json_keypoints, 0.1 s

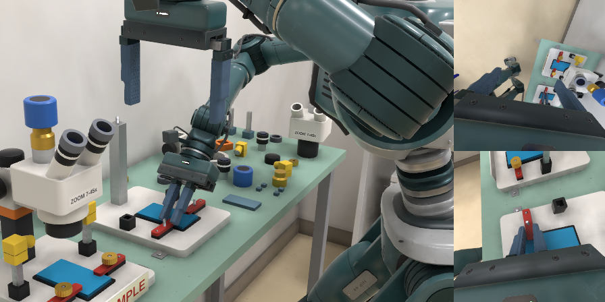R 411 31 25, 23 62 -75, 93 -36 -1, 16. L 329 366 351, 1 0 -100, 94 -35 1, 110. Base. Camera 175 1018 541, 12 -93 -35, -99 -15 4
{"right": {"points": [382.7, -43.8, 114.9, 394.0, 37.1, 25.2, 427.1, 24.3, 24.9]}, "left": {"points": [327.9, 366.6, 471.3, 389.7, 343.3, 351.8, 267.9, 388.8, 350.7]}, "base": [0.0, 0.0, 0.000]}

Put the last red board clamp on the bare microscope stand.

{"right": {"points": [382.7, -43.8, 112.9, 388.8, 39.1, 23.3, 432.2, 22.4, 22.8]}, "left": {"points": [328.2, 366.7, 471.2, 389.9, 343.3, 351.7, 268.1, 388.8, 350.6]}}
